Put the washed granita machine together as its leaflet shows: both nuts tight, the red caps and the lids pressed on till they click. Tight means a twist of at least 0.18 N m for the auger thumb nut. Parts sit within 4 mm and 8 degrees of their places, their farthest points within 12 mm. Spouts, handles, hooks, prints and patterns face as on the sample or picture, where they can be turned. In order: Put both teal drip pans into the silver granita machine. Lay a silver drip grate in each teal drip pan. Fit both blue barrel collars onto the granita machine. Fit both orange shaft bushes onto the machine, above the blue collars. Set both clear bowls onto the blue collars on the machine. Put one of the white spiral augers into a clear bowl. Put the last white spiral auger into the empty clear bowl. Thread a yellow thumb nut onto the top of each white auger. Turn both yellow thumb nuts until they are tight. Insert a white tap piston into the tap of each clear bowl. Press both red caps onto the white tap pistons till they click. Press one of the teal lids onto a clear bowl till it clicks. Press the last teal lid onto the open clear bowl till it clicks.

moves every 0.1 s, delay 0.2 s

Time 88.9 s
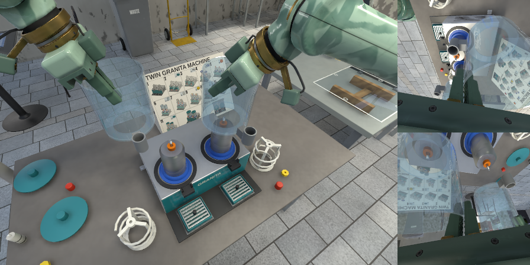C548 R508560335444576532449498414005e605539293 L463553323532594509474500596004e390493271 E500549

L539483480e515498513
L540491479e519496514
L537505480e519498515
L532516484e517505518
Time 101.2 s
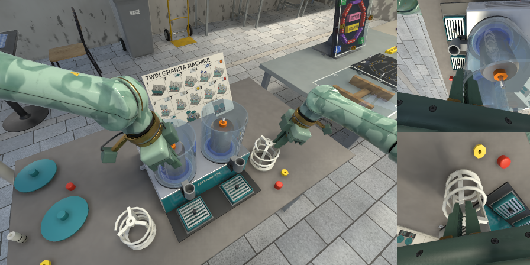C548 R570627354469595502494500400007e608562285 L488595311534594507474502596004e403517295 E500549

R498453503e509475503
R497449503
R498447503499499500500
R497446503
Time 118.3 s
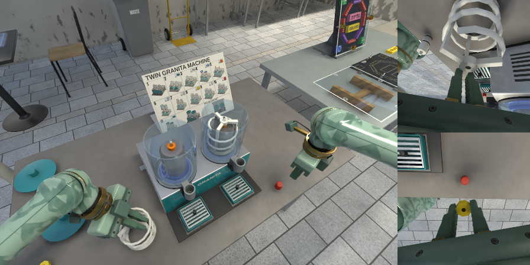C548 R574624319499600501566500575023e624562266 L463632286556583493511501599008e390593231 E500549

R488491486499490500500
R491493489499492500500
R493494491500494500500
R496496494500497500500
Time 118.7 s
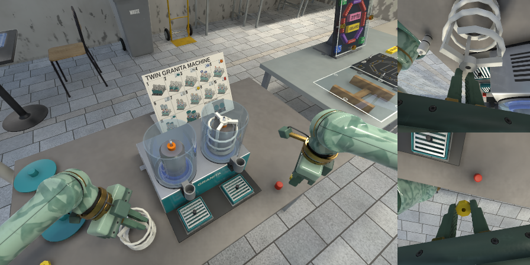C548 R569620313499600500553500585023e625561265 L463632286556583493511501599008e390593231 E500549

hold
hold
hold
hold
hold
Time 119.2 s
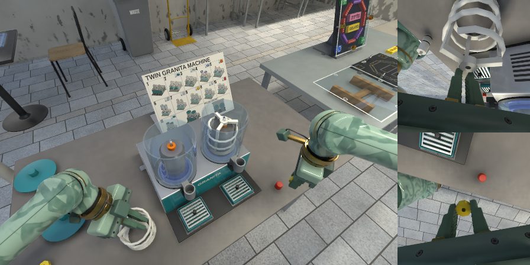C548 R568619311499600500551500586023e625560265 L463632286556583493511501599008e390593231 E500549

hold
R500499499
hold
R500499499
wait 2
L500489500
L500476500
L500466501
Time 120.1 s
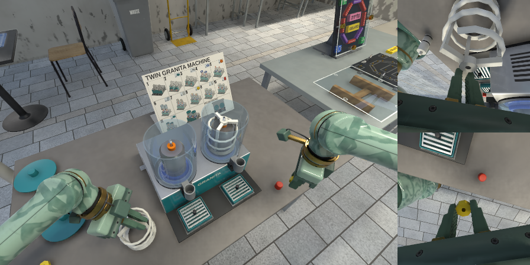C548 R568619311499600500551500586023e626560265 L463631286556583493511501599008e389593232 E500549

L500459503499499499500e488485519
L500453504e488483523
L500450505500499500500e487479528
L499447506500499500500e487475530
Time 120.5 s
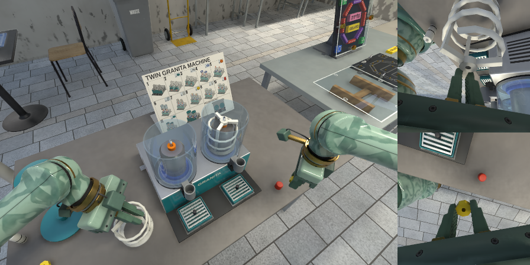C548 R568619311499600500551500586023e626560265 L463616287556583493510501599008e384586240 E500549

L499447507500499499500
L500447508500498499500
L501447508
L503447509500498500500e499472533
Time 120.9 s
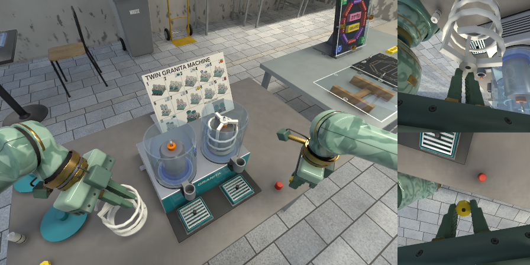C548 R568619311499600500551500586023e626560265 L463591290556583495507501600008e379574253 E500549

L504448510e503473533
L507449513500498499500e508472535
L511451518500498499500
L516455524500498499500
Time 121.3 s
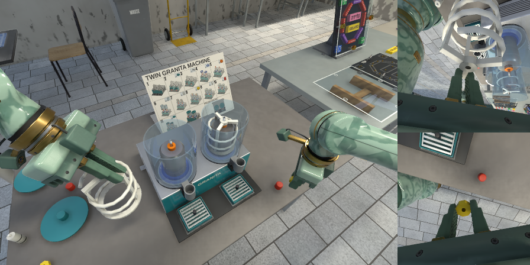C548 R568619311499600500551500586023e626560265 L464568294556583497504501600008e380561268 E500549

L519460528500498500500
L524470533500498500500
L530480537501498499500e536489534
L533493539501498499500e539499530
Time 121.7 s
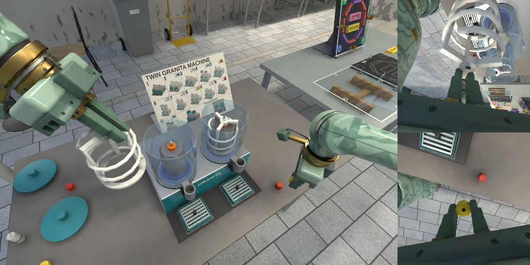C548 R568619311499600500551500586023e626560265 L471552304556583497502502600008e389550284 E500549

L534504538501498500500e538505525
L531516534501498500500
L525524528
L514530516
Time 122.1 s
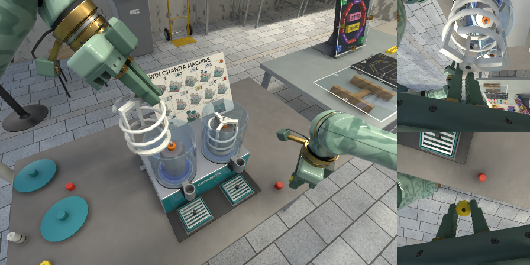C548 R568619311499600500551500586023e626560265 L485550320556583498500502600008e405550295 E500549

L505533506
L501530501500499499500
L500523500e502521492
L500513499
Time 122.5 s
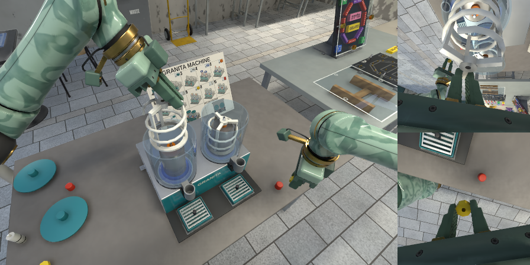C548 R568619311499600500551500586023e626560265 L490563327556583499499501600008e409560294 E500549

L500504499
hold
hold
hold
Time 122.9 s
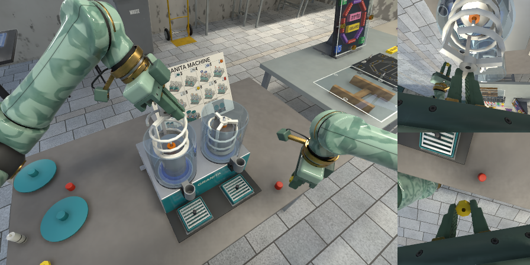C548 R568619311499600500551500586023e626560265 L490568327557582500499502600008e410564293 E500549

L500504498501500501500
L499508497
L499509497
L500508499
L500507500
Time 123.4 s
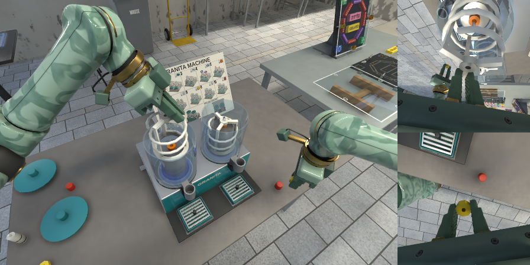C548 R568619311499600500551500586023e626560265 L490571326556583500498501600008e409565292 E500549

L500509500
L499518499
L500528499
L500534499e504525486
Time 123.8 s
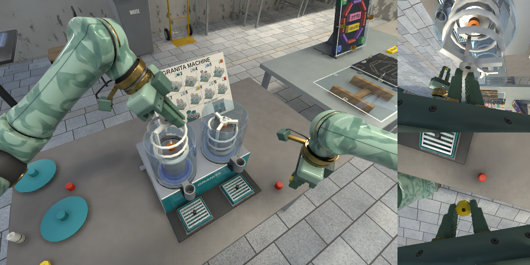C548 R568619311499600500551500586023e626560265 L490576326556583500499501600008e409569290 E500549

L500532499e505524486
L499522499
L499512499
L500507499
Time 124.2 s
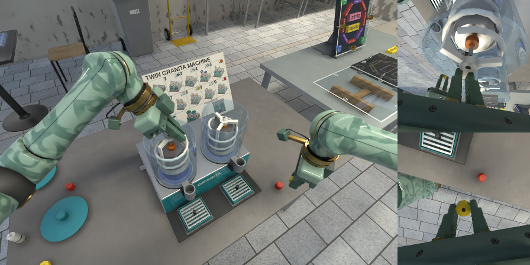C548 R568619311499600500551500586023e626560265 L490589326556583500499501600008e411578285 E500549

L500507499
L499512499
L499514499
L499509499
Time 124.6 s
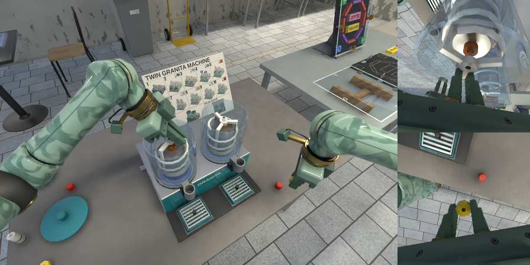C548 R568619311499600500551500586023e625560265 L490593326556583500499501600008e411580283 E500549

L499506499
hold
L499501499
hold
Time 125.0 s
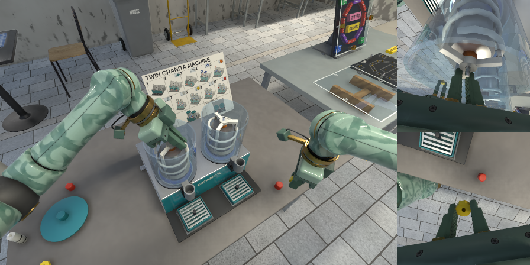C548 R568619311499600500551500586023e626560265 L490596327556583500499501600008e411582282 E500549

hold
R495491504 L499501498500500500517
R489482509 L498499499
R484475513 L493490499
R482470516 L488478500
R479466518 L485473500
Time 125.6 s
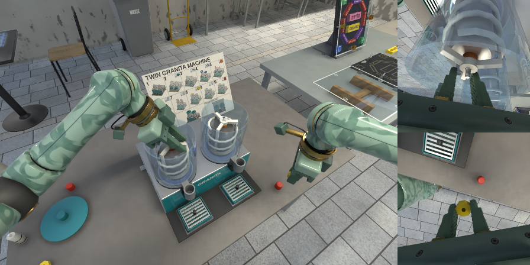C548 R564613315499600500551500586023e623559270 L489594326556583500499501600025e410581282 E500549

R477463519 L483471500500500500522e487482506
R475461519 L476468498e481480503
R474461520e478475529 L467468495499499500500e473478496
R472462520 L456478489499496500500e463482483
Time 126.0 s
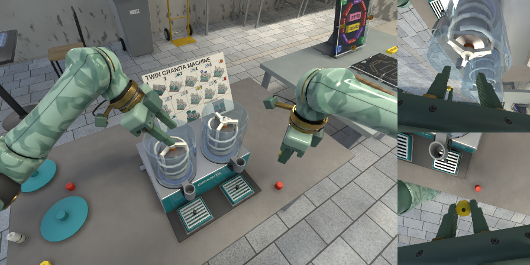C548 R553595324499600500550500586023e615552282 L479580326556583501498500600047e403573284 E500549

R471463521 L448491483497492501500e456487470
R469467522 L446507478492483503500e455490460
R467471524 L449518476487474505500e457489454
R465478525 L453528473484468506500e462487451
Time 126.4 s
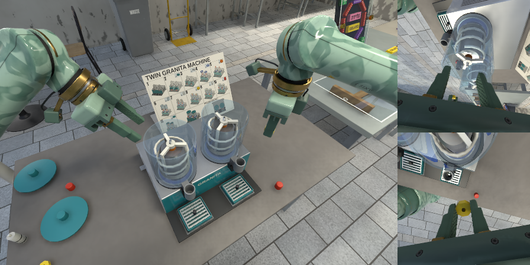C548 R542581332499600500550501586023e604541294 L460577320554584504484506599047e386566273 E500549

R462486526 L457533471482464507500e466483451
R462497525 L460535469481462507500e471478453
R465507523 L462535469481461507500
R475517516501500501500 L463534470482462508500
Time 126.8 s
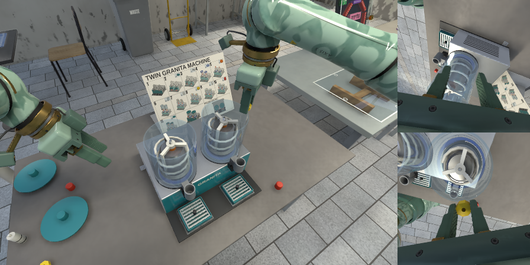C548 R526575343499600499550501587023e585536303 L441591307543590508436524573047e371559251 E500549

R486523509 L463533468483462508500
R495524504 L462533466484461509500
R499520501 L460532465486461509500
R500512500 L460531466488463509500
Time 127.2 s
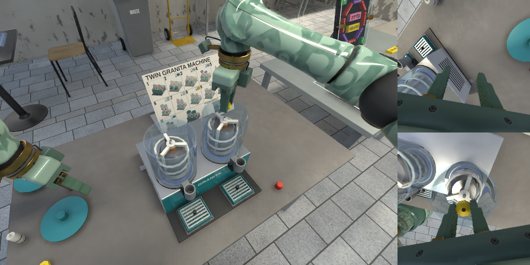C548 R518584348498600500550501587023e577542305 L423607292526596504404525509047e364542237 E500549

L460530466490465510500
L462529467492468509500
L465527469494471508500
L468526472496475508500
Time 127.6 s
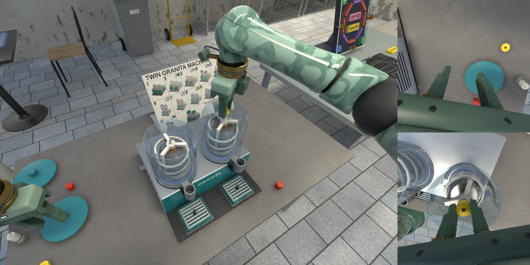C548 R518586348498600500550501587023e577544304 L408619279513599501408513463047e363525232 E500549

L472525475498480507500
L477524479499484506500
L481523483499486504500
L486523486499488503500
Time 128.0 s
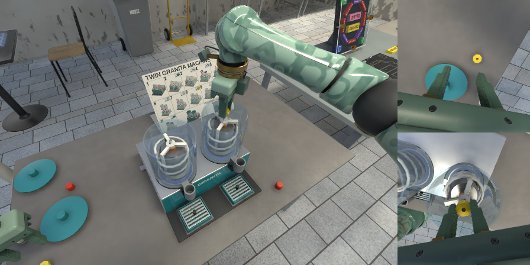C548 R518586348498600500550501587023e577544304 L396630269503600500424502435047e364522231 E500549

L490522490500491503500
L494521495500495502500
L498518498500498501500
L500511500
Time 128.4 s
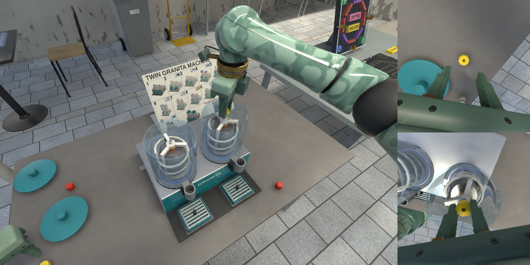C548 R518586348498600500550501587023e577544304 L391640265499600500434499425047e363528231 E500549

hold
hold
hold
R500504499 L501503500500502500500
R501507499 L501508500501505500500
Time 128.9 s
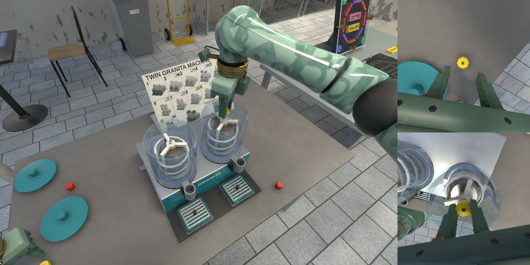C548 R518586348498600500550501587023e577544304 L391643265499600500434499425047e363531231 E500549

R501508499 L501512500501506500500
R501507500 L501515500500505500500
R500507500 L500519500500503500500
R500507500 L500522499
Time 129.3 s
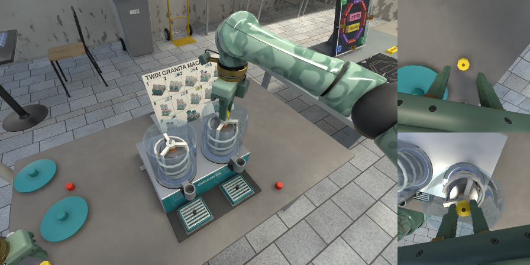C548 R518589347498600500550501587023e577547304 L391647265499600500429499429047e363536231 E500549

R500505499 L501520499
R500502499 L501515500
R500502499501500500500 L500509500
L500505500
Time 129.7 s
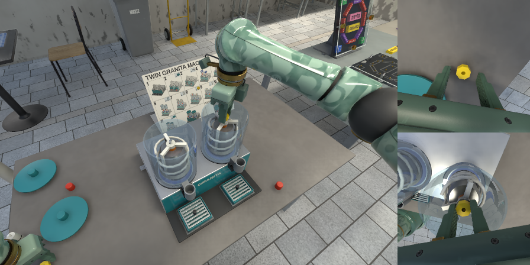C548 R518591348498600500550501586023e577548304 L391657265499600500428500431047e363545231 E500549

hold
L500500499
hold
L500499500500500500460
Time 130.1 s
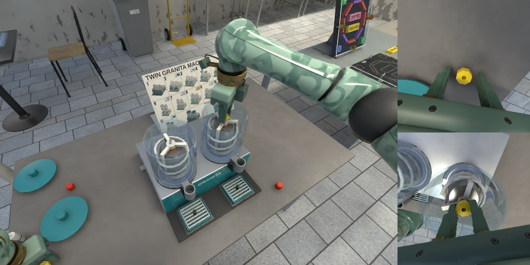C548 R518591348498600500550501586023e577548304 L391658265499600500428500431047e364546231 E500549

L500499500500500500460
L500500500500500500466
hold
hold
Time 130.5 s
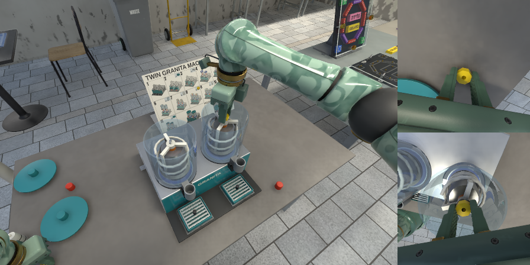C548 R518591348498600500550501586023e577548304 L391658265499600500428500431023e364546231 E500549

hold
L500488500
L503477500
L514476502
L527482504
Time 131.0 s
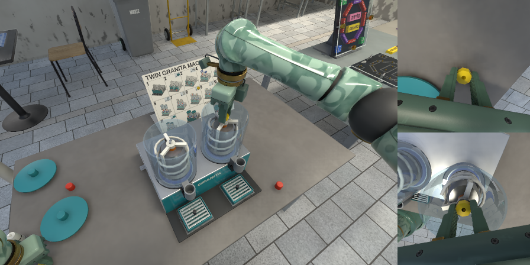C548 R518591348498600500550501586023e577548304 L392652265499600500428499431023e363542231 E500549

L539493505
L546503507
L550507510500501500500
L549505513500502500500
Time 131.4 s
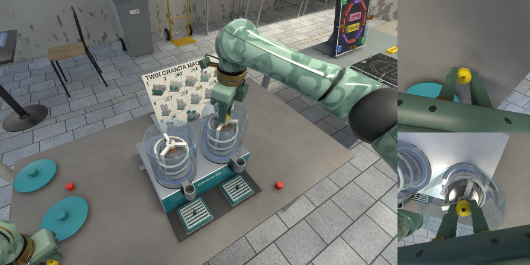C548 R518591348498600500550501586023e577548304 L407650267499600500428499431023e364549232 E500549

L545494519500503500500e516540516
L539482525500503500500
L530471529500503500500
L521464531500504500500
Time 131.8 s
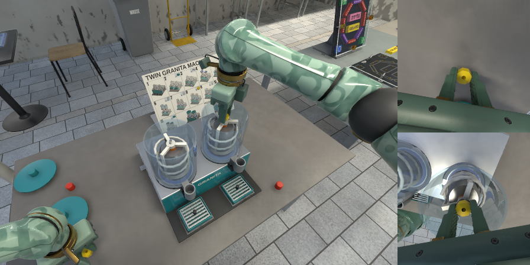C548 R518592348498600500550501586023e577548304 L426648275499600500425499433023e371567238 E500549

L513461531500504500500
L509459531500504500500
L506457530500504500500
L504456530500504500500
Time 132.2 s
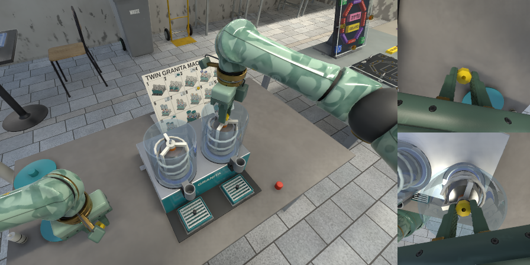C548 R518592348498600500550501586023e577548304 L433631289499600500422499438023e374569249 E500549

L503456528500504500500
L503455527500504500500
L502454525500504500500
L501453521499504500500
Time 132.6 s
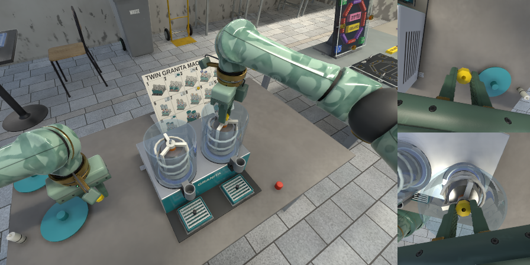C548 R518592348498600500550501586023e577548304 L435611301499600501418500443023e376563260 E500549

L505454515499503500500
L513456511500503499500
L527464512500503500500
L539473515500502500500
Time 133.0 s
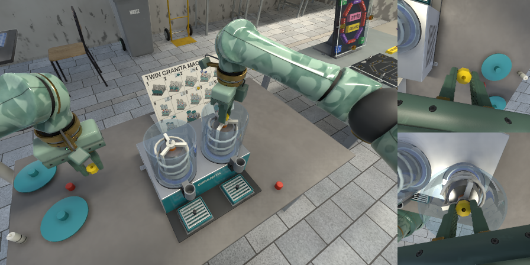C548 R518592348498600500550501586023e577548304 L437592309500600500415500447023e378553271 E500549

L546481518
L547484518e535481537
L547486518e536479533
L547488519
